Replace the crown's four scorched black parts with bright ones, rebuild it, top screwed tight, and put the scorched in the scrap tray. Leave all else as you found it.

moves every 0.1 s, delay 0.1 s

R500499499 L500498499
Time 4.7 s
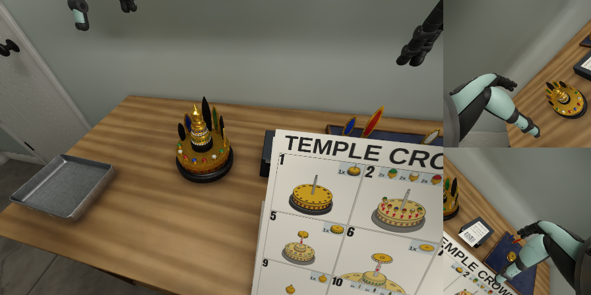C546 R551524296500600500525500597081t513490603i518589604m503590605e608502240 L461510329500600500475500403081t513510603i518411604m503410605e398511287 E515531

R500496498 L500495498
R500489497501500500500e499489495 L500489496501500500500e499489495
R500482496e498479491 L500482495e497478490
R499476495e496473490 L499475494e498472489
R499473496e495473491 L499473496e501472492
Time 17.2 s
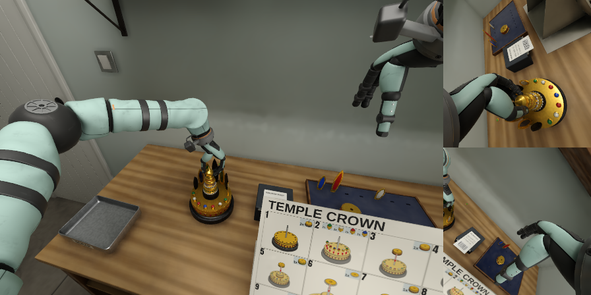C536 R557533317500600500526500597081t513490603i518589604m503590605e609505249 L488604363467594491410465474020t512476604i520443605m504445604e426535318 E515531

L499499500500445500500
L499499499500446500500e516474495
L499499499500445500500
L499498499500445500500
L499498498501445501500e523487498
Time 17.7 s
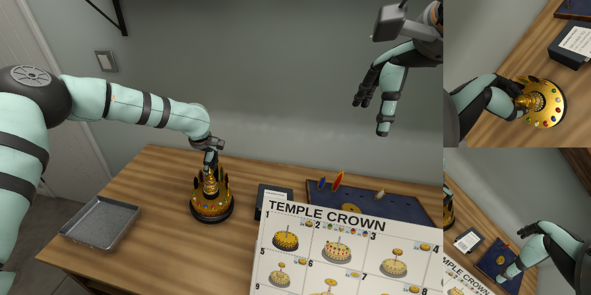C536 R557533317500600500526500597081t513490603i518589604m503590605e609505249 L488604363492594466477465409020t512476604i520443605m505444605e432522316 E515531

L499499498501445501500e519495500
L499499498500445500500e517501502
L499499498500445500500e520500501
L499499498500446501500
L500498498500445501500e523502501
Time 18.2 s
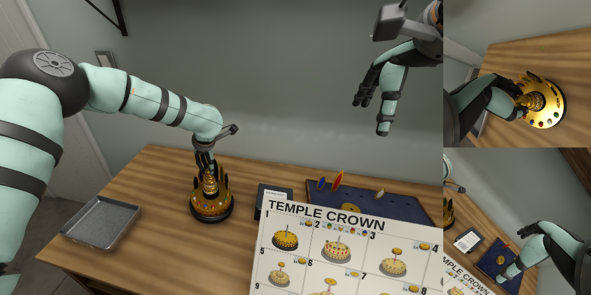C536 R557533318500600500526500597081t513490603i518589604m503590605e609505249 L487604362528594479574465442020t512476604i520443605m505444605e444518315 E515531

L500498498500449500500
L500499498500469500500
L500499499500489501500
hold
Lt506477491
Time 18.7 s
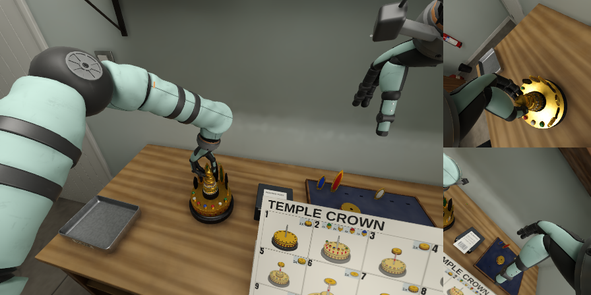C536 R557533318500600500526500597081t513490603i518589604m503590605e608505249 L487604362534594498594466493020t512476604i520443605m505444605e449518315 E515531

Lt505482494i498509497m499507497
L500499500500502499500t502494498i499503499m500503499
L500499500500505499500t499500500i500499500m500499500
L500499500500511500500t500501500m501499500
L500499501500518500500t500502500i500499500m501498500
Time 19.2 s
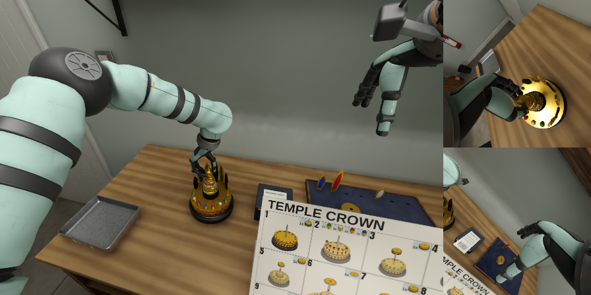C536 R557533318500600500526500597081t513490603i518589604m503590605e608505249 L487604362534594496593466490022t512477604i520441605m505443605e449518315 E515531

L500499501500532500500t500502500i500498500m500498500
L501498501500546500500t500506500i500495500m500495500
L501498501500552500500t500506500i500496500
L501499500500553499500t500504500i500499500
L501498500500553499500
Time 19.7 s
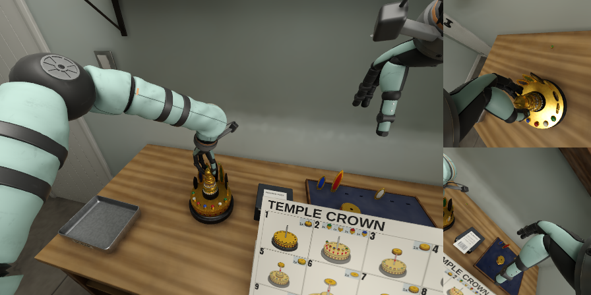C536 R557533317500600500526500597081t513490603i518589604m503590605e608505249 L487604362521594473559466427033t512483604i520437605m505438605e437522316 E515531

L502498499500553499500m500501500
L502499499500553499500t501500500m500501500
L502499499500553500500
L502499498500552500500
L502499497500552499500
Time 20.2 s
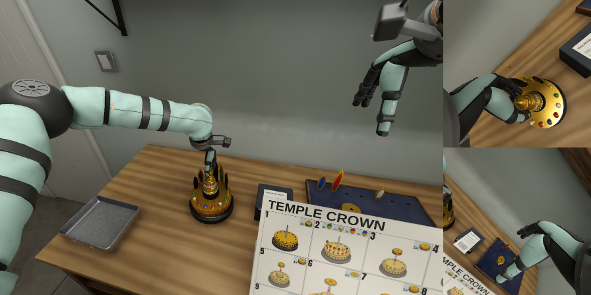C536 R557533317500600500526500597081t513490603i518589604m503590605e608505249 L488604362488594468469466411033t513484604i520438605m505438605e425532317 E515531

L501499497500553499500
L500499497500553500500e500519504
L500499497500553500500
L501498497500553500500
L500499497500553500500
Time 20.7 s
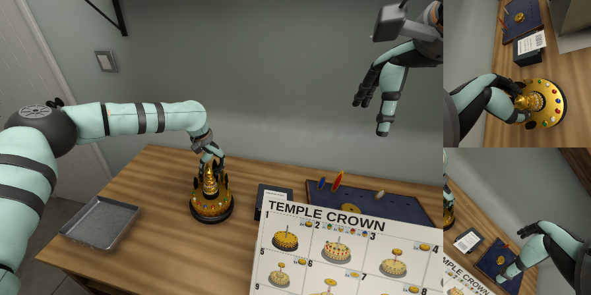C536 R557533317500600500526500597081t513490603i518589604m503590605e609505249 L488604362467594490411466471033t513484604i520438605m505438605e424540319 E515531

L500499496500553500500
L499499496500553501500
L498499497500553501500
L498499497500553501500e519507504
L499498497500553501500
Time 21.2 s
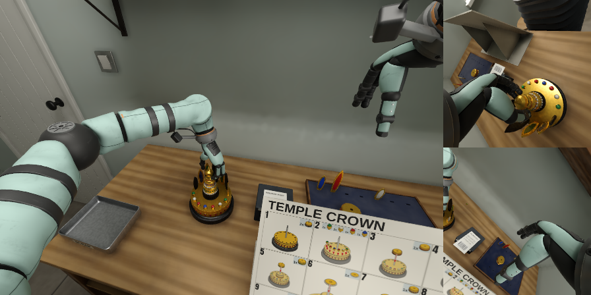C536 R557533317500600500526500597081t513490603i518589604m503590605e608505249 L488604362474594523429466561033t513484604i520438605m505438605e430549321 E515531

L498498498500553501500
L498498499501553501500
L498498499501553501500
L497499499500553501500
L497499500500552501500
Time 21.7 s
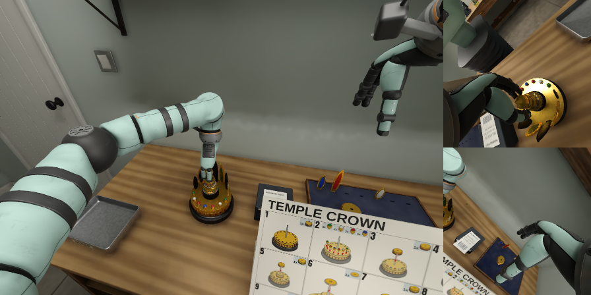C536 R557533317500600500526500597081t513490603i518589604m503590605e608505249 L488604362506594534515465593033t513484604i520438605m505438605e437552322 E515531

L498499500501549501500
L499498500501530501500
L499498499500509500500
hold
hold
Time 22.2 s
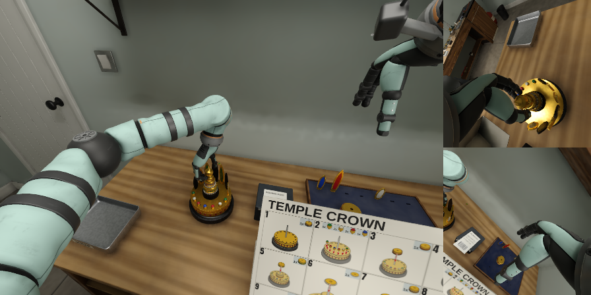C536 R557533317500600500526500597081t513490603i518589604m503590605e608505249 L487604362525594523570466563033t513484604i520438605m505438605e437554322 E515531

Lt500498500i500502500m500503500
L500498499500498500500t500496500i500504500m500505500
L500499498500497500500
L500499498500496500500t500496500i500504500m500505500
L499498499501493500500t500497500i500504500m500499500
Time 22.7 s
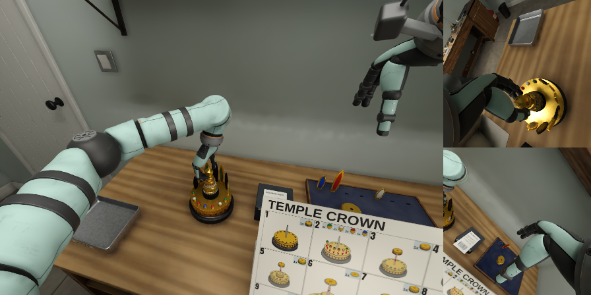C536 R557533317500600500526500597081t513490603i518589604m503590605e608505249 L487604362525594524568466565026t513481604i520441605m505442605e437554322 E515531

L500498499501488500500t500497500i500502500
L501498498500472500500t500496500i499499500
L502499498500455500500t500496499i499502499m500504499
L502499498500448500500t502488497i499507499m500509498
L502498498500447499500t502480493i498513497m499513496e496492500
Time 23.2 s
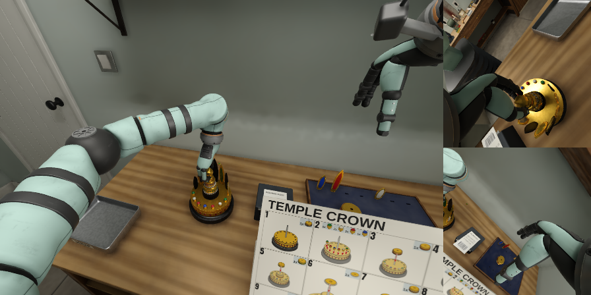C536 R557533317500600500526500597081t513490603i518589604m503590605e608505249 L487604362508594534525465590023t512478604i520442605m505442605e437552322 E515531

L502498499500447499500t503479492
L502498500500447500500t503477492i498513496m499512495
L502498500500447500500
L501498500500447499500t502478492
L501498500501447499500
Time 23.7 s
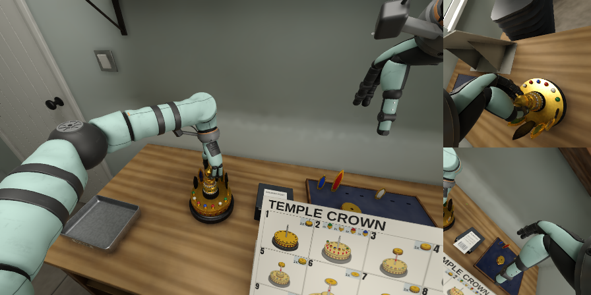C536 R557533317500600500526500597081t513490603i518589604m503590605e608505249 L488604362475594525435465568020t513477604i520444605m504444605e433549321 E515531

L501498501501447500500e487487496
L500498501500447499500
L500498501500447499500
L499498501500447499500
L499498501501447499500
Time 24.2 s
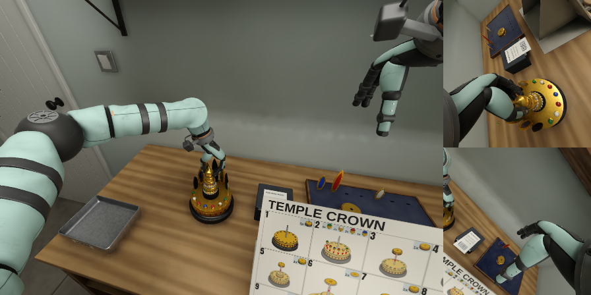C536 R557533317500600500526500597081t513490603i518589604m503590605e608505249 L488604362467594489411465470020t511477604i520444605m504444605e424540319 E515531

L499498501501447500500e502479497
L498498500500447500500
L498498500500446500500
L498498500500446500500
L497498499501447500500
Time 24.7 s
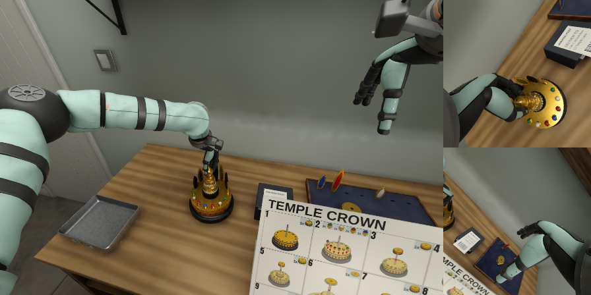C536 R557532317500600500526500597081t513490603i518589604m503590605e608504249 L487604362492594466480465408020t511477604i520444605m504444605e427529317 E515531

L498498498501446500500e522482499
L498498498500446500500t505478492
L498498498500446500500
L498498497500446500500e530487498
L499498497500447501500
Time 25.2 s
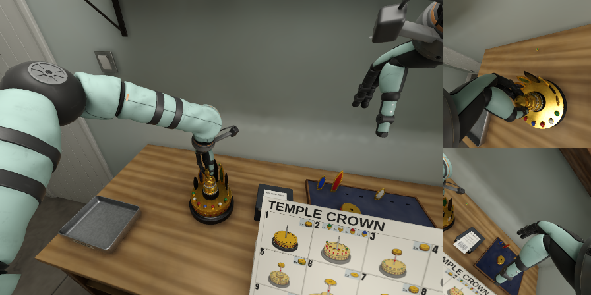C536 R557533317500600500526500597081t513490603i518589604m503590605e608505249 L487604363523594474561465429020t512477604i521444605m504444605e436522316 E515531

L499498497500447501500
L499498497500450500500
L500498497500469500500
L500498498500490501500
L500498499
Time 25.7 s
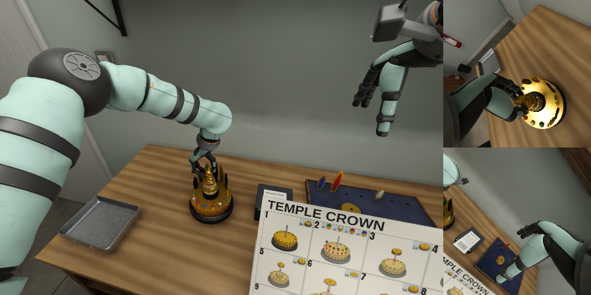C536 R557533317500600500526500597081t513490603i518589604m503590605e608505249 L487604362534594498594466493020t512477604i521444605m504444605e448518315 E515531

L500498499500500500500t504481494i498511497m501510497
Lt503488497i498507498m501506498
L500498499500502500500t501496499i499503499m500502499
L500498499500505500500t500501500i500500499m499500500
L500498499500510500500t500501500i500499500m499500500
L500498500500518500500t500502500i500499500m500499500
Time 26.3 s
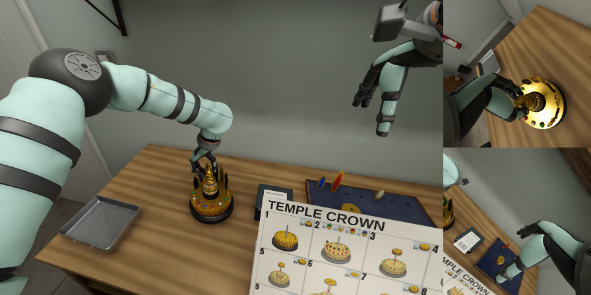C536 R557533317500600500526500597081t513490603i518589604m503590605e608505249 L487604362534594497594466490023t512478604i520443605m504443605e448518315 E515531

L500499500500533500500t500502500i500498500m500498499
L501499500500546500500t500505500i500496500m500496499
L501498501500552500500m501496500
L501499501500553500500t500503500
L501499500500553500500
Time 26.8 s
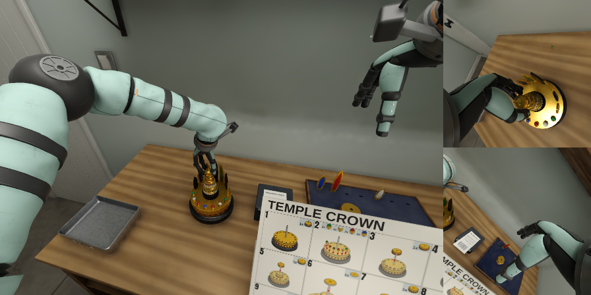C536 R557533317500600500526500597081t513490603i518589604m503590605e608505249 L488604362523594476566466433031t512482604i521439605m504439605e439521316 E515531

L501499499500553499500m501500500
L502498499499553499500
L502498499500552500500e484518502
L501499498500552500500
L502499498499553500500
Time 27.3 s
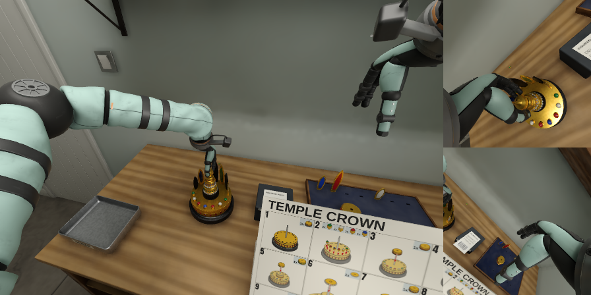C536 R557533317500600500526500597081t513490603i518589604m503590605e609505249 L488604362491594467478466409033t512484604i520438605m505438605e427529317 E515531

L502498498499553499500
L501499497500553499500
L500499496500553500500e502518503
L500499496500553500500e509516505
L500499497500553500500
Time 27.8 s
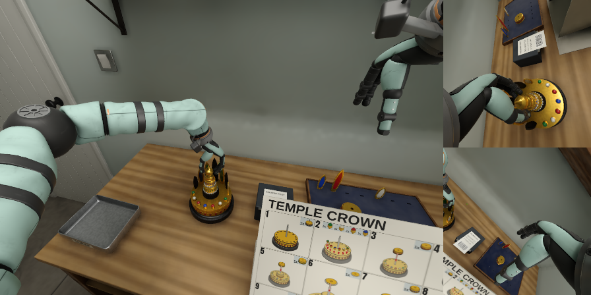C536 R557533317500600500526500597081t513490603i518589604m503590605e609505249 L488604362467594490411465471033t512484604i520438605m505438605e424540318 E515531

L500499497500553500500
L499499497500553500500
L499499497500553501500
L498498497500553501500
L498498497500553501500e519504503
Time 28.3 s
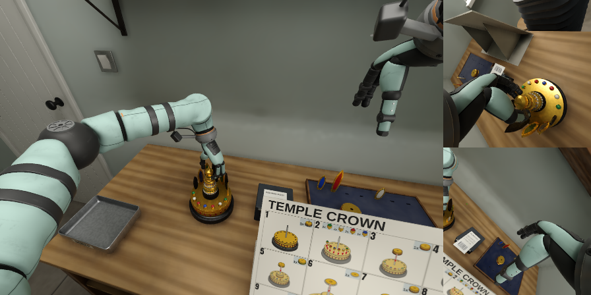C536 R557533317500600500526500597081t513490603i518589604m503590605e608505249 L488604362474594522429466561033t512484604i520438605m505438605e430548321 E515531

L498498497501553501500
L498498498501552501500
L497499499500552501500
L498499500500553501500
L498499500501553501500
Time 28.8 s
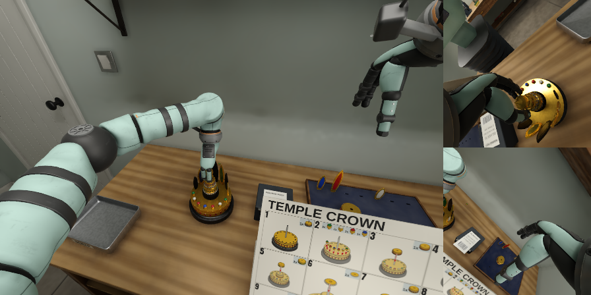C536 R557533317500600500526500597081t513490603i518589604m503590605e608505249 L487604362506594534515466593033t512484604i520438605m505438605e437551322 E515531

L498498499501549500500
L498498499500530500500
hold
hold
L500498499
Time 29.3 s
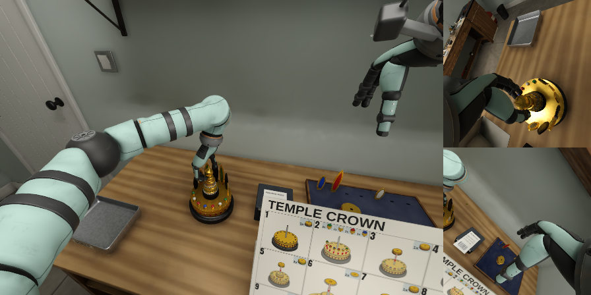C536 R557533317500600500526500597081t513490603i518589604m503590605e608505249 L487604362526594523570466563033t512484604i520438605m505438605e437554322 E515531

Lt500498500i500503500m500503500
Lt500496500i500505500m500505500
L500499499500498500500m500505500
L500498499500497500500t500496500i500505500m500505500
L500498499501496500500t500497500i499500500m500500499
L500498499501493500500t500497501m500499500
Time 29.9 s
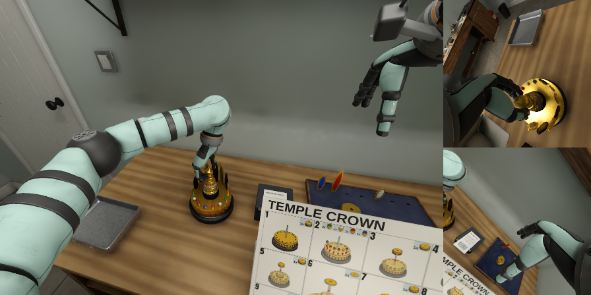C536 R557533317500600500526500597081t513490603i518589604m503590605e608505249 L487604362525594523568466565025t512480604i521442606m505442606e437554322 E515531

L500498499500488500500t500499501
L501499499500472500500t501493499i499507499m500506499
L502499498500455500500t502485495i499512497m499511496
L502498498500448500500t503478491i499514496m499514495
L502498498500447500500
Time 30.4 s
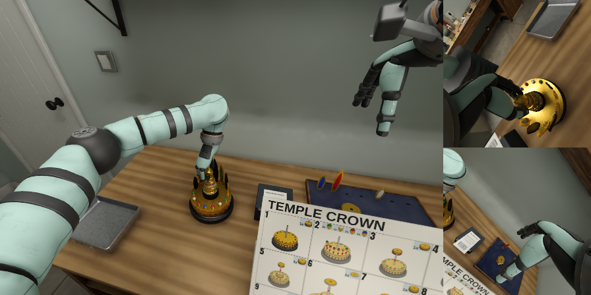C536 R557533317500600500526500597081t513490603i518589604m503590605e608505249 L488604362512594532534466588022t512477605i520443605m505443605e437552322 E515531

L502497499500447499500t503478492i498514496m500512496
L501497499500447499500e490492499
L501497499501447499500
L501497500501447500500t504477492
L501497501500447499500
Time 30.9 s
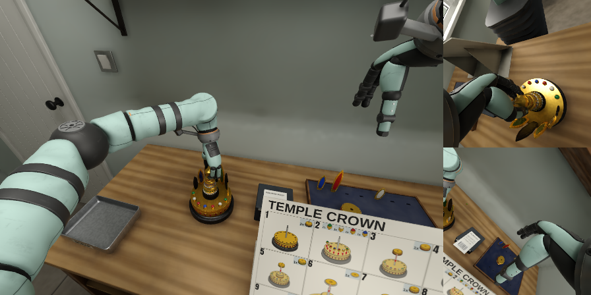C536 R557533317500600500526500597081t513490603i518589604m503590605e608505249 L488604362478594527442465574020t511477604i521444605m505445605e432548321 E515531

L501497501500447499500
L500497501500447500500
L500498501501447500500e491482496
L500498500501447500500
L499497500501447499500
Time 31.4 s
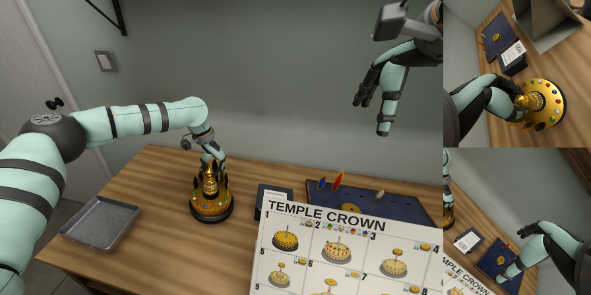C536 R557533317500600500526500597081t513490603i518589604m503590605e609505249 L488604362465594496407465489020t511477604i521444605m506445605e425542319 E515531

L499497501500446499500
L498497500500447500500t506477491
L498497499501447500500
L499497499501446500500
L499498499500446500500e520481499
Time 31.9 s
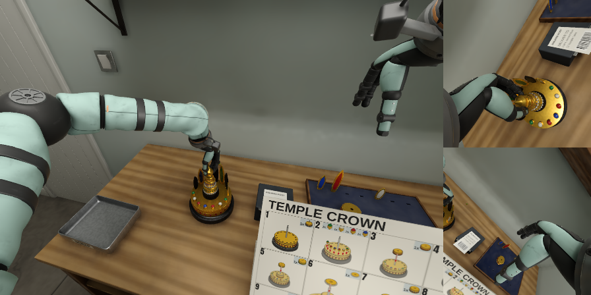C536 R557533317500600500526500597081t513490603i518589604m503590605e608505249 L487604362489594468470466411020t512477604i521444605m505445605e427529317 E515531

L499498499500447500500
L499497498500447501500
L499497498500446501500e528485498
L499498498500446501500
L499497497500446501500
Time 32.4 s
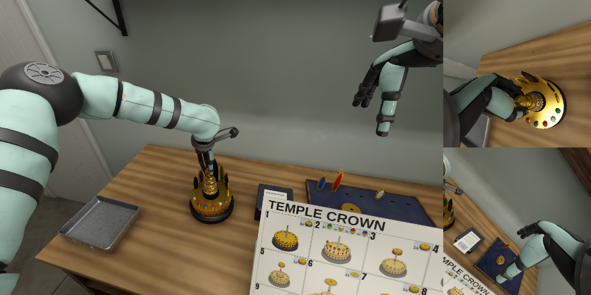C536 R557533317500600500526500597081t513490603i518589604m503590605e609505249 L487604362520594472553466423020t512477604i521444605m505445605e437521316 E515531

L500497497500447500500
L500498497500451500500
L500497498500469501500
hold
hold
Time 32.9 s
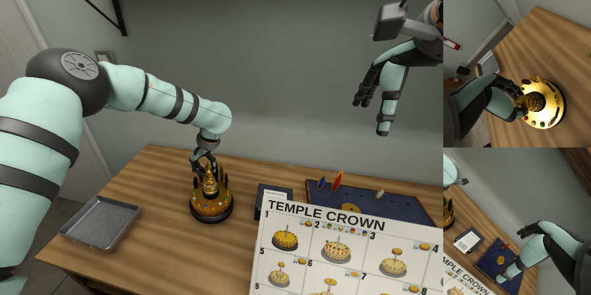C536 R557533317500600500526500597081t513490603i518589604m503590605e608505249 L487604362534594498594466492020t511477604i520444605m505445605e448518315 E515531

hold
L499499499500500500500
hold
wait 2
L499499499500500500500
hold
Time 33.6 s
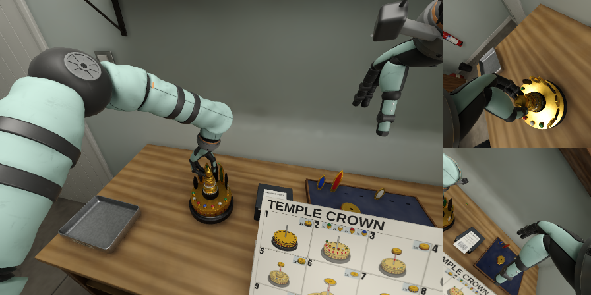C536 R557533317500600500526500597081t513490603i518589604m503590605e608505249 L487604362534594499594466494020t511477604i520444605m505445605e448518315 E515531

Lt506477492
hold
Lt505483495i498509497m499508497
L500498500499503500500t501495499i500503499m500502499
L500497500499507500500t499500500i500499500m500499500
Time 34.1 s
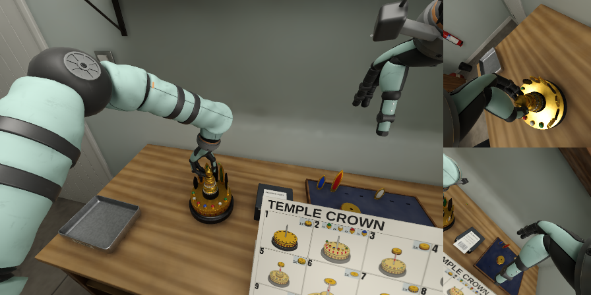C536 R557533317500600500526500597081t513490603i518589604m503590605e608505249 L487604362534594499594466494020t512477604i520444605m505445605e448518315 E515531

L500498500499512500500t499501500i500499500m501499500
L501498500499520500500t500502500i500498500m500498500
L501498501500535500500t500502500i500498500m500498500
L501498501500548500500t500505500i500495500m500495500
L501499500500552500500t501504500m500495499
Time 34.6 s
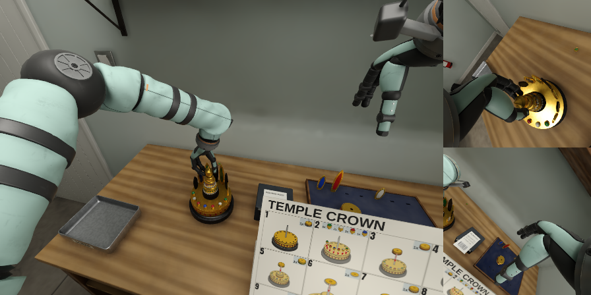C536 R557533317500600500526500597081t513490603i518589604m503590605e608505249 L487604363531594487586466463026t511480604i521441606m505441606e444519316 E515531

L501499500500553500500i500498500
L501499500500553500500m500499500
L502499499499553499500
L502499499499553499500e481517502
L501499499500552499500m500501500
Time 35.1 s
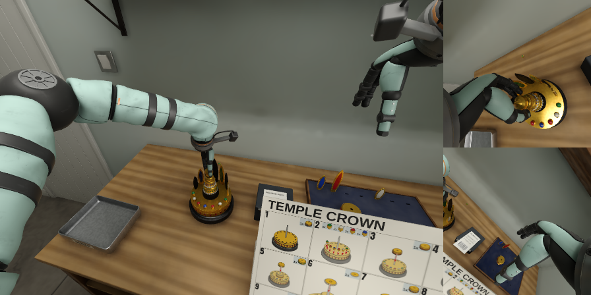C536 R557533317500600500526500597081t513490603i518589604m503590605e608505249 L488604362501594466504466406033t512483604i521438606m505437605e429527317 E515531

L502498498500552500500
L502498497500553500500
L501499497500553500500
L500499497499553500500
L501499497499553500500
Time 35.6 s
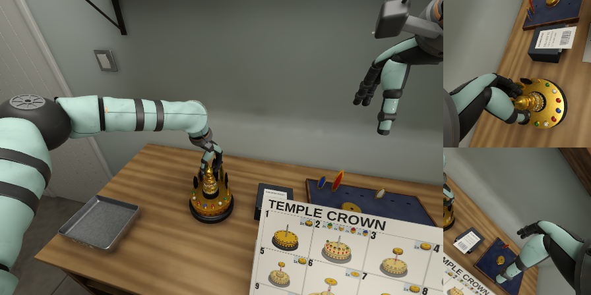C536 R557532317500600500526500597081t513490603i518589604m503590605e608504249 L488603362471594481423466447033t512484604i521438606m505438605e423538318 E515531

L501499497500553500500e508517504
L500499496500553500500
L499499496500553500500
L499499496500553500500
L499499497500553501500
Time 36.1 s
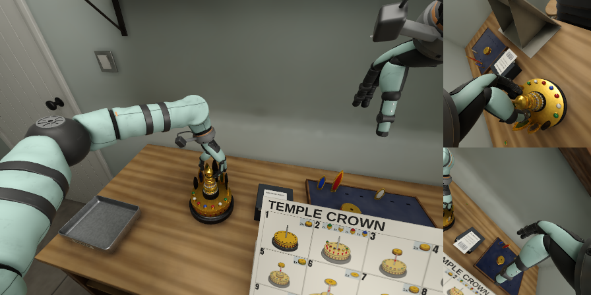C536 R557533317500600500526500597081t513490603i518589604m503590605e608505249 L488604362468594511411466530033t512484604i521438606m505438605e427546320 E515531

L498499498500553501500
L498498498500552501500e519504503
L498498497500552501500
L498498498501553501500
L498499499501553500500
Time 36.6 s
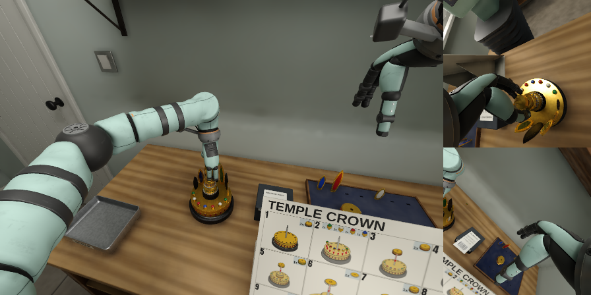C536 R557533317500600500526500597081t513490603i518589604m503590605e608505249 L487604362492594533478466592033t512484604i521438606m505438605e435550322 E515531

L497499499500553501500
L497498500500553501500
L498498500501547501500
L499499500501527501500
L499499499500508500500
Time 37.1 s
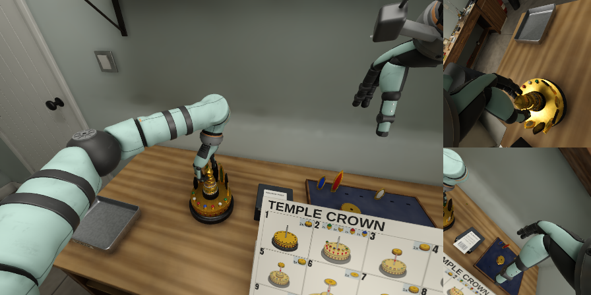C536 R557533317500600500526500597081t513490603i518589604m503590605e608505249 L487604362524594525565466568033t512484604i521438606m505438605e437554322 E515531

L500498499500501500500
L500498499
Lt500497500i499504500m500504500
L499499498500498500500t500496500i499506500m500505500
L499498498500497500500t500496500i500506500m500505500
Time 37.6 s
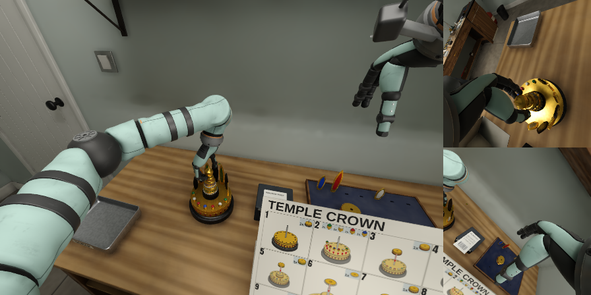C536 R557533317500600500526500597081t513490603i518589604m503590605e608505249 L488604362525594523570466563032t512483604i520439606m505438605e437554322 E515531

L500498499500497500500t500496501i500506500m500505500
L500498499501496500500i500501500m500505500
L500498499501494500500t500496500m500500499
L500499499500487500500t501494498i499506498m500504498
L501499498500470500500t502485495i499511497m500508496
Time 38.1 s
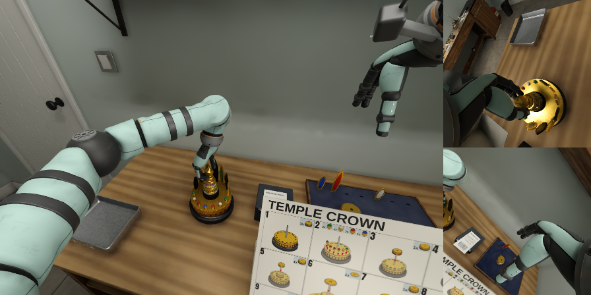C536 R557533317500600500526500597081t513490603i518589604m503590605e609505249 L487604362523594525565466568024t512479605i520442606m505443606e437554322 E515531

L502498498500454500500t503477492i498515496m500513495
L502498498500448499500t503477492i498514496
L502498498500446499500m499513495
L503498499500446500500
L503498500500447500500t504477492e492493499
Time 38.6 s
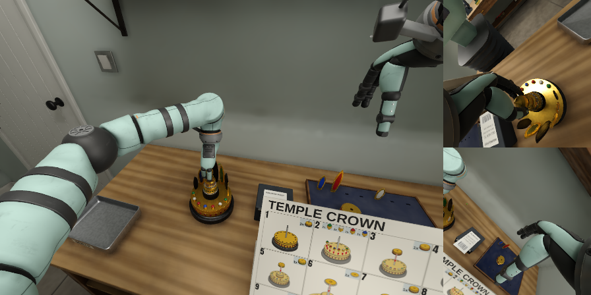C536 R557533317500600500526500597081t513490603i518589604m503590605e609505249 L488604362498594534494465594020t512477604i521445606m506444605e436551322 E515531

L502498500500447499500
L502498501501447499500
L501498501500447500500
L501498501500447499500e486488496
L500498501501447499500
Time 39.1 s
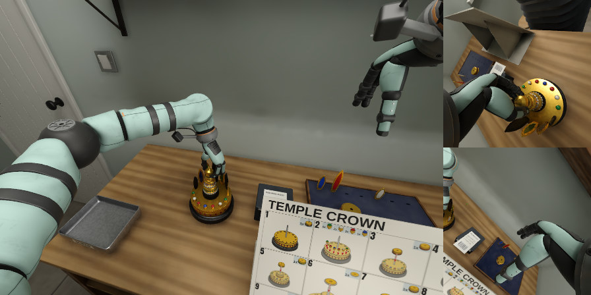C536 R557533317500600500526500597081t513490603i518589604m503590605e609505249 L488604362469594516417465543020t513477604i521445606m505444605e429547321 E515531

L500498501501447499500
L499498502500447499500
L498498501500447500500
L498498501500447500500e502480497
L498498501500446499500
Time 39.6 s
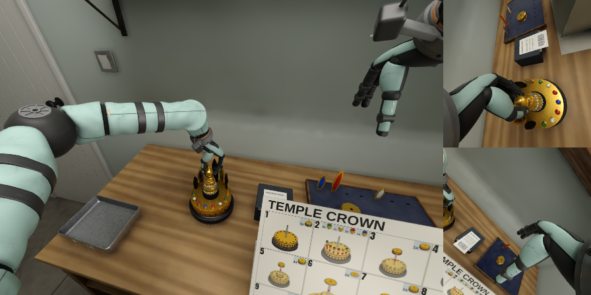C536 R557533317500600500526500597081t513490603i518589604m503590605e608505249 L488604362470594482420465451020t513478604i521445606m505444605e423538318 E515531

L498498500501446500500m500511496
L497498499501447500500
L497498499500446500500e518480498
L498498498500446500500
L498498498501447500500
